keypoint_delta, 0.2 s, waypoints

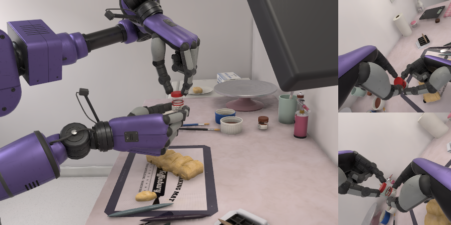R 3 328 996, 56 -2 83, 83 3 -56, 16, tips 26 54 217, 26 113 219, 11 79 109, -17 75 98, -39 73 89. L 10 259 1005, 2 100 -1, -83 2 55, 17, tips 26 -52 218, 27 -111 220, 12 -78 112, -18 -73 101, -38 -72 91. Camera 506, -2 32 95, 100 6 0

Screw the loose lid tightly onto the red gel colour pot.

R500500500513500492488499509t502532489i505469490m500500500r500500500l501499500 L501503500509499492484500509t501494499i500505499m500500500r499500499l501500500
